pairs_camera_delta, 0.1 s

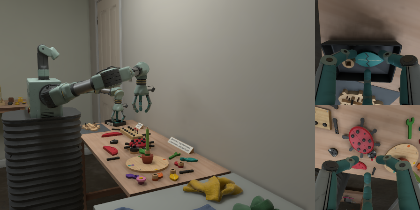R -96 29 1656, -1 99 16, 16 16 -97, 43, tips 0 -30 147, 26 15 147, -25 15 146. L -332 132 2322, -5 98 20, 96 10 -25, 54, tips 0 35 146, 30 -17 146, -31 -18 146. Base. Camera 549, 1 -99 -17

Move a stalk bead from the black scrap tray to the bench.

R: position x=+0 y=+0 z=+0 grip=-1 thumb thumb_x=+0 thumb_y=+0 thumb_z=+0 index index_x=+0 index_y=+0 index_z=+0 middle middle_x=+0 middle_y=+0 middle_z=+0 | L: position x=-2 y=-32 z=-4 rotation rx=-0.5 ry=-1.9 rz=-0.8 grip=+2 thumb thumb_x=+0 thumb_y=+1 thumb_z=+0 index index_x=+2 index_y=-1 index_z=+0 middle middle_x=-1 middle_y=+0 middle_z=+0 | base forward=+0 left=+0 turn_left=+0.0
